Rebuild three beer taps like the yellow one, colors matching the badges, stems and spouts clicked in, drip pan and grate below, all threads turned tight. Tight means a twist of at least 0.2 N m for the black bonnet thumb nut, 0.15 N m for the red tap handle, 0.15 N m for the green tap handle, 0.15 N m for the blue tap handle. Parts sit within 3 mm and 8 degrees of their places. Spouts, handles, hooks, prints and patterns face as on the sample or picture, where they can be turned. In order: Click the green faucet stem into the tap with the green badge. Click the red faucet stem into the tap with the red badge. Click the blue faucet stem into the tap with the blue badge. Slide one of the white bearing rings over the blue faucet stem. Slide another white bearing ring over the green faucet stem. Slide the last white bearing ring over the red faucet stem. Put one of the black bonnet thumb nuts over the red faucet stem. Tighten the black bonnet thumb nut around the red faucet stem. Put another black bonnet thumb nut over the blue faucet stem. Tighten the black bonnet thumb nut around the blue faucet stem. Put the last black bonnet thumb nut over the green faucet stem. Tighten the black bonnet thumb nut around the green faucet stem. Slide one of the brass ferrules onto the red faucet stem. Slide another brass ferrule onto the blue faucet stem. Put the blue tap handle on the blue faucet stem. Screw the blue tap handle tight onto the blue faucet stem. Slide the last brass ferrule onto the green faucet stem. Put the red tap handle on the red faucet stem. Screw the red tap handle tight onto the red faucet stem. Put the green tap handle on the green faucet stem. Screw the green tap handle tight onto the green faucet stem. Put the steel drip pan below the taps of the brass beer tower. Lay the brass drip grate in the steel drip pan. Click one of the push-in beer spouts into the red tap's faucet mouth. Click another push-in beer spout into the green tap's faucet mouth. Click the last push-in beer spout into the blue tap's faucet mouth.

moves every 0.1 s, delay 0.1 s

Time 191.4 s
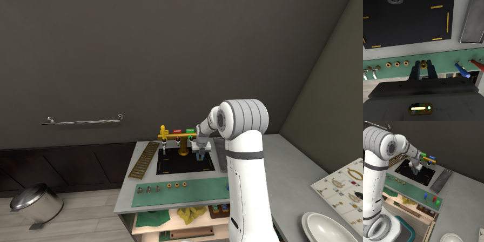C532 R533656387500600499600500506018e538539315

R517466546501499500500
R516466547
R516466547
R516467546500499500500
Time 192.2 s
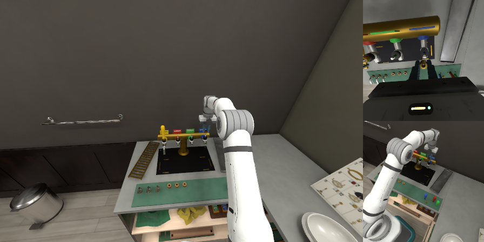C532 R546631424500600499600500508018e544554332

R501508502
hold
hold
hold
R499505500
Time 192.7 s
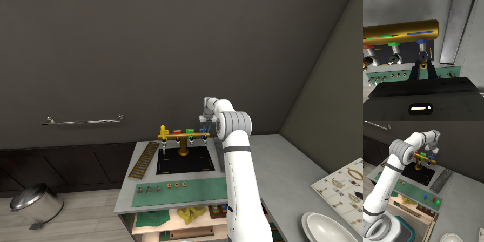C532 R547634425500600499600500508018e545557335

R499510500
R500512500
R500511500
R500514500
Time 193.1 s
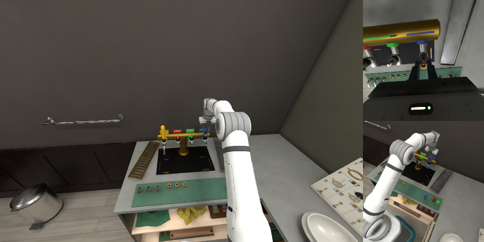C532 R547637425500600499600500508018e545558335

R500517500
R500515500
R500510500
R500504500
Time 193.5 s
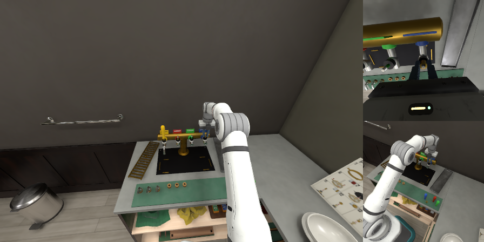C532 R547643425500600499600500508018e545560337

R500501500
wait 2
R500501500500499500512
hold
R500501500500500500500
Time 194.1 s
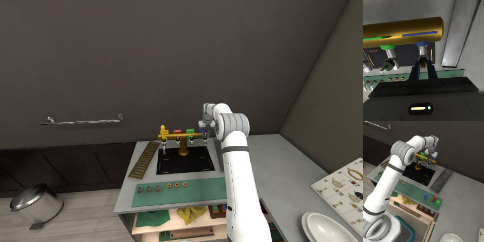C532 R547644426500600499600500509021e545560337

hold
hold
hold
R500493500
R500485498
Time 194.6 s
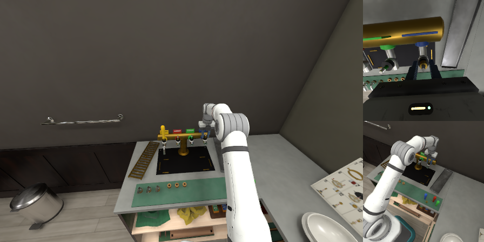C532 R547645426500600499600500509030e545560337

R504477491500499500500
R508476482500498500511
R516492469500497500500
R521512457500495500500
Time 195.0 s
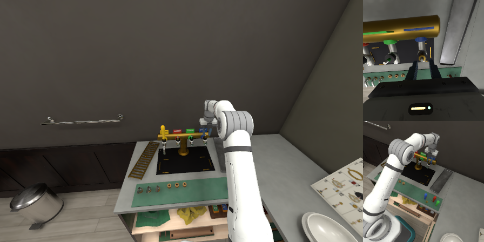C532 R549636420500600500599500511030e546551330

R524522451500494500500
R524523451500495500500
R524523451500495500500
R524524451499494500500
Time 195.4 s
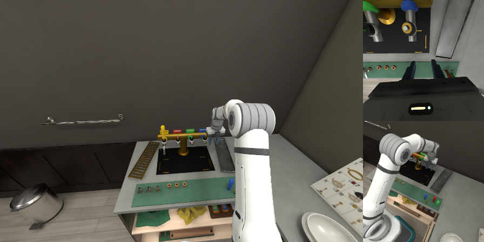C532 R558644403500600500598500518041e550543321

R524524451499494500500
R524524451500495500500
R524523451500495499500
R523522452500495499500
